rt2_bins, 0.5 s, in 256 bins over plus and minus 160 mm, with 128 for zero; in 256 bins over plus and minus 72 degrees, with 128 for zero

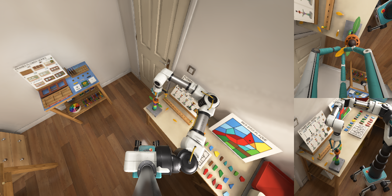R 569 -86 306, 15 1 -99, -47 88 -6, 16, tips 0 -16 199, 8 5 197, -15 10 199. Base. Camera 53 -6 1156, 49 1 -87, 2 -100 0

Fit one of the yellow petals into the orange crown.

0 128 128 124 128 128 128 254 128 128 128 128 128 128 128 128 128 128 128 128
